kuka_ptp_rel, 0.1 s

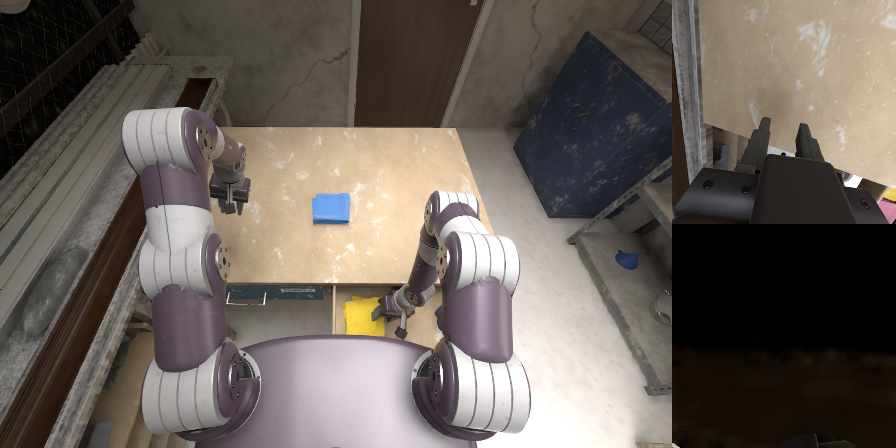R joints 7 69 34 95 129 24 -140, 301 -149 713, -1 32 -95, 0 -95 -32, 43. L joints 7 58 -20 103 155 -36 -167, 530 301 990, 6 26 -96, 1 -96 -26, 35. Torso joints 783. Base. Head 0 55. Camera 16 0 1648, 57 0 -82, 0 -100 0

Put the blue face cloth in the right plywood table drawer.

; hold
